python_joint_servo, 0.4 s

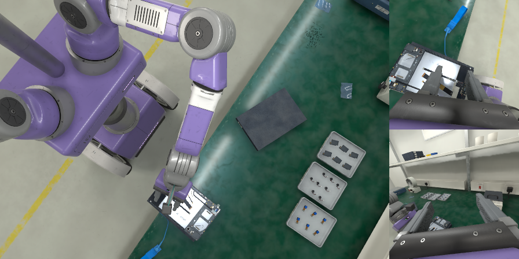R joints 39 20 -10 121 94 72 21, 463 -340 295, 86 50 -9, 50 -86 4, 94. L joints 8 67 38 101 114 -22 -13, 452 -136 77, 8 -57 -82, -99 -14 0, 52. Torso joints 249. Camera 470 -9 932, -9 12 -99, 82 57 0
right.servo_j([0.688, 0.351, -0.169, 2.109, 1.635, 1.259, 0.367])
right.gripper.move(0.094)
left.servo_j([0.142, 1.167, 0.659, 1.770, 1.991, -0.391, -0.234])
left.gripper.move(0.052)
torso.move(0.249)

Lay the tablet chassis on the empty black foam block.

left.servo_j([0.259, 1.242, 0.748, 1.812, 2.011, -0.491, -0.506])
